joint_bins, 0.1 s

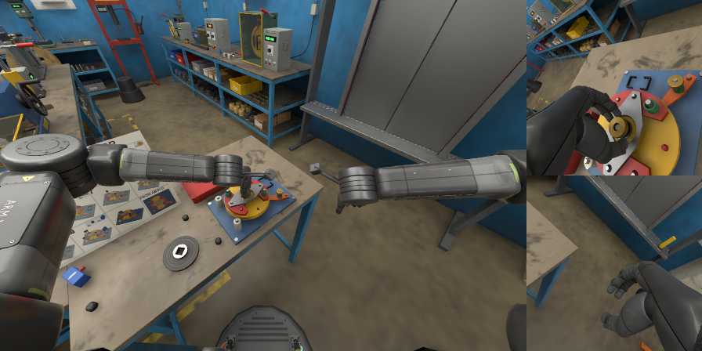R joints 106 50 -121 129 54 -90 125, 400 -253 113, 0 0 -100, 75 -67 0, 31, tips 15 24 124, 24 70 126, 6 70 125, -10 40 66, -22 39 60. L joints 91 30 -105 110 47 -71 89, 479 62 96, 0 -1 -100, -100 5 0, 35, tips 15 -22 124, 24 -72 126, 6 -72 125, -10 -41 65, -22 -39 60. Torso joints 385. Base. Head 0 45. Camera 74 0 580, 70 0 -71, 0 -100 0

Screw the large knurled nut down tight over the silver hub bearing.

128 128 128 128 128 128 128 84 128 128 128 128 128 128 128 128 128 128 128 128 128 128 128 123 115 134 116 136 99 162 91 128 128 128 128 128 128 128 128 128 128 128 128 128 128 128 128 128 128 128 128 128
